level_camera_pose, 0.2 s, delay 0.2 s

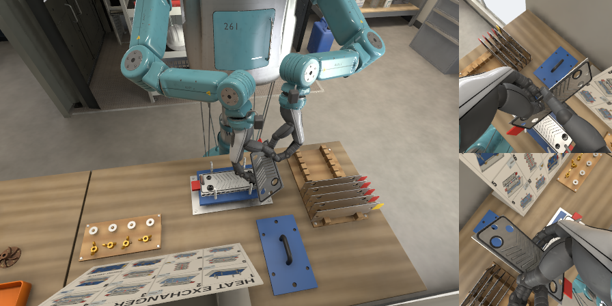R 98 514 355, 75 65 -14, -66 71 -23, 71, tips 15 4 125, 24 90 126, 7 90 125. L 118 500 388, -66 68 -33, -75 -63 20, 2, tips 16 -42 124, 24 -59 125, 7 -58 125. Base. Camera 733, 1 79 62, 100 -2 0
R524629339575565486434571477071t500500500i500500500m500500500 L530625347434568467425437520002t500500500i500500500m500500500 B500500500

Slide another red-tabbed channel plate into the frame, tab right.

R524629339574565486433571476056t501516500i499492500m500491499 L532622348435569467424438520007t500502500i500498500m500497500
